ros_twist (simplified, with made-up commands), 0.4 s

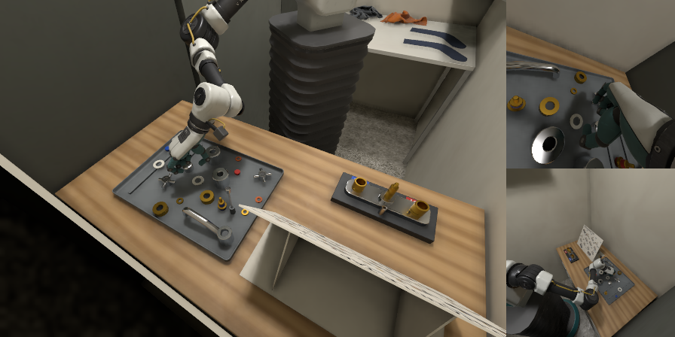R 324 -613 71, -1 0 -100, 12 -99 0, 29, tips 16 16 107, 16 77 108, 6 43 74, -10 40 66, -21 39 60. Base. Camera 812 -578 589, -62 20 -76, 35 93 -4

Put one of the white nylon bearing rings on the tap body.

twist: {linear: {x: -0.006, y: 0.008, z: -0.050}, angular: {x: 0.00, y: 0.00, z: 0.05}}
gripper: {position: 0.029}
thumb: {thumb_x: 0.000, thumb_y: 0.000, thumb_z: 0.000}
index: {index_x: 0.000, index_y: 0.000, index_z: 0.000}
middle: {middle_x: 0.000, middle_y: 0.000, middle_z: 0.000}
ring: {ring_x: 0.000, ring_y: 0.000, ring_z: 0.000}
little: {little_x: 0.000, little_y: 0.000, little_z: 0.000}
cmd_vel: {linear: {x: 0.000, y: 0.000}, angular: {z: 0.000}}
